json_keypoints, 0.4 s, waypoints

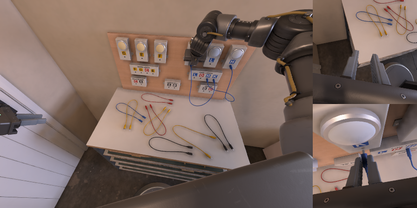R 717 -372 352, 54 -22 -81, -37 -93 0, 11. L 488 390 337, 44 -50 -74, -75 -67 0, 25. Base. Head -13 50. Camera 125 -17 747, 63 -14 -77, -22 -98 0
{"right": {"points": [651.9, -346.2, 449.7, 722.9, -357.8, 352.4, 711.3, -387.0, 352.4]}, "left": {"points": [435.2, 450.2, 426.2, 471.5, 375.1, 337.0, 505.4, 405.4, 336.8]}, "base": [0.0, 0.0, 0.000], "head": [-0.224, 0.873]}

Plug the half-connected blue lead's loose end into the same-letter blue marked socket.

{"right": {"points": [662.0, -350.2, 449.7, 731.0, -367.0, 352.4, 723.5, -385.7, 352.5]}, "left": {"points": [435.1, 450.4, 426.1, 471.4, 375.2, 336.9, 505.3, 405.5, 336.8]}}
